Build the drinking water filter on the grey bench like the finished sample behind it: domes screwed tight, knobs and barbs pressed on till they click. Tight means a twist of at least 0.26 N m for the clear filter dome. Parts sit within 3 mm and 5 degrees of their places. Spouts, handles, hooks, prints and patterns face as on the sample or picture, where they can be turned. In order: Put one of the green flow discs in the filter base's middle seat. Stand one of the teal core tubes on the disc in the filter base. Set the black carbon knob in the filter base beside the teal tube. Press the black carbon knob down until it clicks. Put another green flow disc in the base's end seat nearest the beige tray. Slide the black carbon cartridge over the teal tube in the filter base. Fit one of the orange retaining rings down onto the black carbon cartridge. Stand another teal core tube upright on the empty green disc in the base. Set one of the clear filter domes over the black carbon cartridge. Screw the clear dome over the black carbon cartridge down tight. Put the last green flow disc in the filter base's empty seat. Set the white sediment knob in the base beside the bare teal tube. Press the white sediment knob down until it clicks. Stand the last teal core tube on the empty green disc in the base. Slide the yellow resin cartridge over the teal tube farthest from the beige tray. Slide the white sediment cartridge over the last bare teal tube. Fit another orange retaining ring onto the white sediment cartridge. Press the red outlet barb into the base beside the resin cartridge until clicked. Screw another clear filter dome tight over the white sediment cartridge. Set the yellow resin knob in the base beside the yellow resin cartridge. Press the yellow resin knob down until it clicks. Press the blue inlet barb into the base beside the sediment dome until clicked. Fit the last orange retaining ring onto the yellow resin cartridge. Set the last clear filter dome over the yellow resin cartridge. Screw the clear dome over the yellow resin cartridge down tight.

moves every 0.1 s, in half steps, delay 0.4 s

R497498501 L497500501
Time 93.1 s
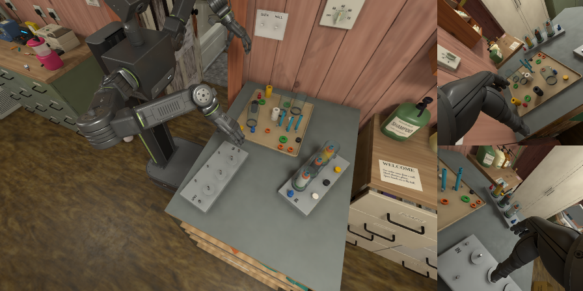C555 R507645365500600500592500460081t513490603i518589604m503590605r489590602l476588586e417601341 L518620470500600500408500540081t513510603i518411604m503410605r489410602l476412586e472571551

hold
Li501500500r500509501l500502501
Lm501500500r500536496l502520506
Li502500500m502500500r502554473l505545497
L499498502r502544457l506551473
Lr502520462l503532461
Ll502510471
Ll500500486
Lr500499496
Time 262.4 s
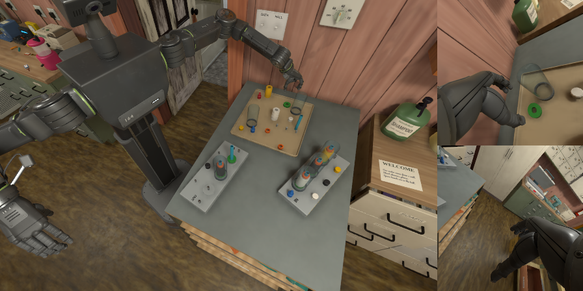C555 R402620280500600500575500434081t513490603i518589604m503590605r489590602l476588586e318605314 L590669459500600500402500479058t513496605i520425606m505425605r492466556l482468550e504601490

L497550501
hold
hold
hold
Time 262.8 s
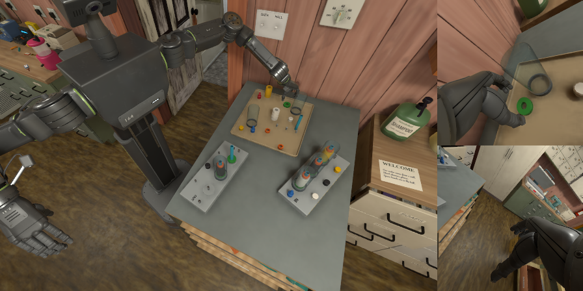C555 R402620280500600500575500434081t513490603i518589604m503590605r489590602l476588586e318605314 L590685459500600500405500468058t513496605i520425606m505425605r492466556l482468550e510603484

hold
L499508502t500497500i500504500m500505500
L499518502
L499524502t500496500i500504500m500505500
L497524501t500497500i500504500m500505500
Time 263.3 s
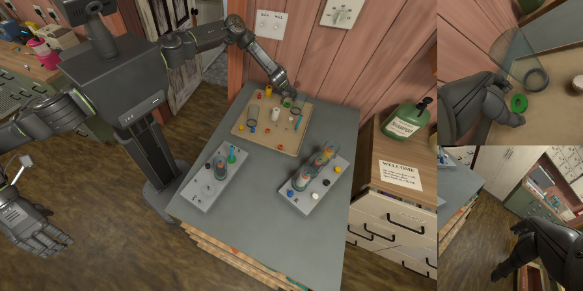C555 R402620280500600500575500434081t513490603i518589604m503590605r489590602l476588586e318605314 L590690459500600500405500468058t513496605i520425606m505425605r492466556l482468550e512604481

Lt500497500i500504500m500505500
L498508499t500497500i500504500m500505500
Lt500496500i500505500m500505500
Lt500496500i500505500m500505500
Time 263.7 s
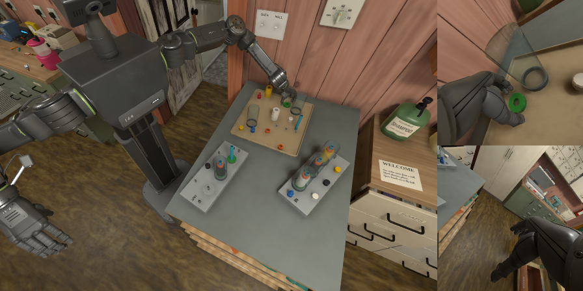C555 R402620280500600500575500434081t513490603i518589604m503590605r489590602l476588586e318605314 L590692459500600500405500468051t513493605i520429606m505430605r492466556l482468550e513605480

Lt500496500i500506500m500505500
Lt500496500i500506500m500505500
Lt500495500i500506500m500505500
Lt500500499i500506500m501500500
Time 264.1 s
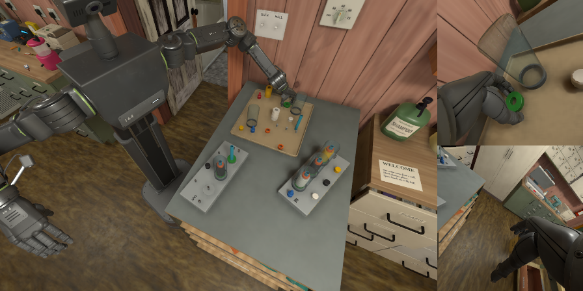C555 R402620280500600500575500434081t513490603i518589604m503590605r489590602l476588586e318605314 L590694459500600500405500468042t513490605i520434606m505436605r492466556l482468550e514605479

Lt500496499i500502499m500502499r500500499
Lt500490498i500503498m500504498r500500498l501499499
L499484502t501485498i499505498m500506498r500500497l501500498
L499458502l501500498
